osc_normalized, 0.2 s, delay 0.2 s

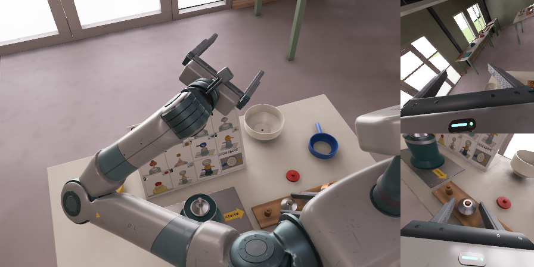R 397 -155 836, 67 39 -63, 50 -86 0, 74. L 506 52 1521, 61 -77 -21, -76 -49 -41, 128. Camera -117 435 2130, 58 -26 -77, -43 -90 -2

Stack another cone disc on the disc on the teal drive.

[-0.003, 0.002, -0.002, 0.000, 0.001, 0.006, 0.28, 0.000, 0.000, 0.000, 0.000, 0.000, 0.000, -1.00]
